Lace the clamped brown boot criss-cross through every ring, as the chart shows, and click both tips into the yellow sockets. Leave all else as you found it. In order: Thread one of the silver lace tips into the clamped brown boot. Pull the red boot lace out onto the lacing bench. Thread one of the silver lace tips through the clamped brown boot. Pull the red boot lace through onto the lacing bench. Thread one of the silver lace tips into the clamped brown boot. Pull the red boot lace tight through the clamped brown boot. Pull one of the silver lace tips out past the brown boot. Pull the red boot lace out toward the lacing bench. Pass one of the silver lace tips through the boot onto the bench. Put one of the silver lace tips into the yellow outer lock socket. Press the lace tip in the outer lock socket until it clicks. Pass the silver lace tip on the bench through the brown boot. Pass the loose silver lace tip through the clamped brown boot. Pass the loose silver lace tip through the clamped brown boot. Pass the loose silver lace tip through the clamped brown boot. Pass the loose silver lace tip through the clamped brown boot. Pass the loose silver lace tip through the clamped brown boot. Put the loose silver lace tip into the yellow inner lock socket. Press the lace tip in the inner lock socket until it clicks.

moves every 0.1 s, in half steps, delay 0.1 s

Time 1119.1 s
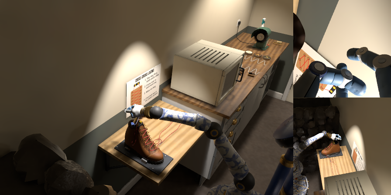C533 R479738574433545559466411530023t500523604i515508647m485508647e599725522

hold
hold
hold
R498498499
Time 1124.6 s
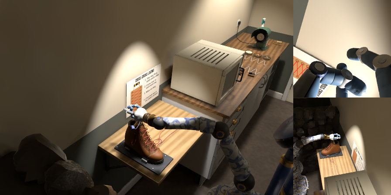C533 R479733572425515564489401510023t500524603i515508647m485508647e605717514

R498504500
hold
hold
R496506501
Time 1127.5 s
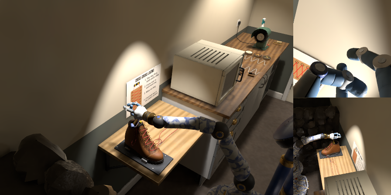C533 R478728572425511565492401507023t500525602i515508647m485508647e605717514

R548474487
R570486482
R585490476
R589492475
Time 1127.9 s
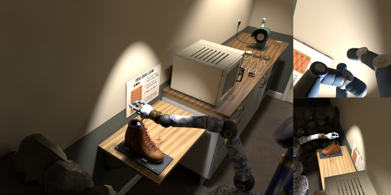C533 R489723569424510565492401507023t500524602i515508647m485508647e613711510

R585494476
R577494478
R556496485
R535498490
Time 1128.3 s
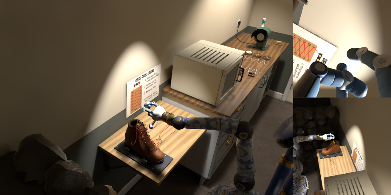C533 R506722564424510565492400506023t500525602i515508647m485508647e629704501

R516500496
hold
hold
hold
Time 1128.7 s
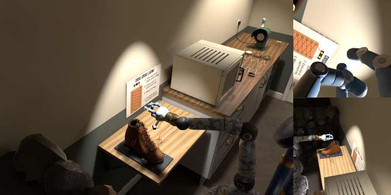C533 R509722563425510565492401507023t500524602i515508647m485508647e633703498

R511506504
R523512509
R545524516
R563536522
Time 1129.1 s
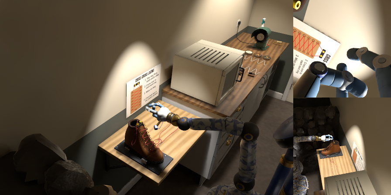C533 R512723564425510565492401507023t500525602i515508647m485508647e634703497

R581544528
R587552531498500499500
R590556534495502495500
R585560538491502488500
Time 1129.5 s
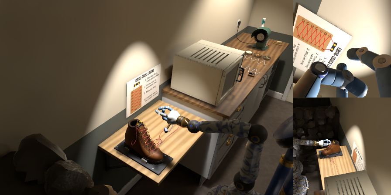C533 R529733570425511565492401507023t500524602i515508647m485508647e642702492

R572566543480500476500
R556570547469500462500
R538574551459500448500
R525578554451498438500
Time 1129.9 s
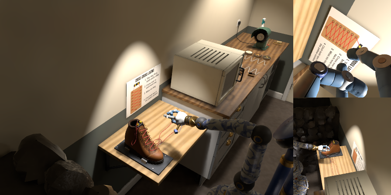C533 R542747579429536561472407522023t500524602i515508647m485508647e647702490

R520582561445500431500
R516584558442498429500
R515584556442498429500
R512584553443498433500
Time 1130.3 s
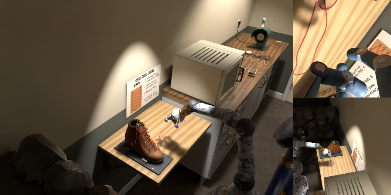C533 R547766590458583536434444551023t500525602i515508647m485508647e633705507

R508578545451498441500
R507572537460498452500
R505568523471498466500
R503568512483498479500
